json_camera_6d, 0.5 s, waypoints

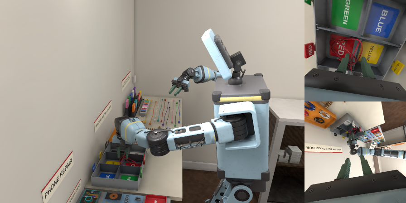R 135 -55 1610, -56 65 -51, 81 31 -49, 30. L -167 310 1415, -3 94 35, -99 -7 10, 35. Base. Camera 872, 3 -93 -35
{"right": {"position": [0.135, -0.055, 1.610], "rotation": [0.161, 0.693, 0.703, 0.812, 0.313, -0.494], "gripper": 0.030}, "left": {"position": [-0.167, 0.310, 1.415], "rotation": [-0.117, 0.344, -0.932, -0.993, -0.073, 0.097], "gripper": 0.035}, "base": [0.000, 0.000, 0.000]}

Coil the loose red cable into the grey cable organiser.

{"right": {"position": [0.135, -0.055, 1.610], "rotation": [0.158, 0.693, 0.704, 0.811, 0.315, -0.492], "gripper": 0.030}, "left": {"position": [-0.167, 0.316, 1.411], "rotation": [-0.108, 0.351, -0.930, -0.994, -0.065, 0.091], "gripper": 0.034}, "base": [0.000, 0.000, 0.000]}
